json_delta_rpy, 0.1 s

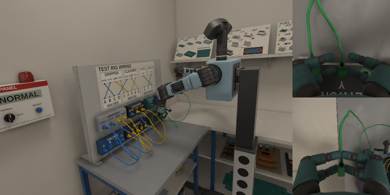R 443 -201 269, 1 0 -100, 0 100 0, 0, tips 19 -5 106, 19 5 106, -19 13 107, -19 -12 107. L 533 -9 79, 15 0 -99, -2 100 0, 25, tips 19 20 109, 19 -20 109, -19 -20 109, -19 20 109. Base. Camera -190 1090 602, 60 -76 -23, -79 -60 -8

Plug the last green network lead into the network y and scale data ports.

{"left": {"position": {"x": -12.0, "y": -4.9, "z": 12.9}, "rotation": {"roll": 0.0, "pitch": 1.5, "yaw": -0.3}, "grip": 0.20}}
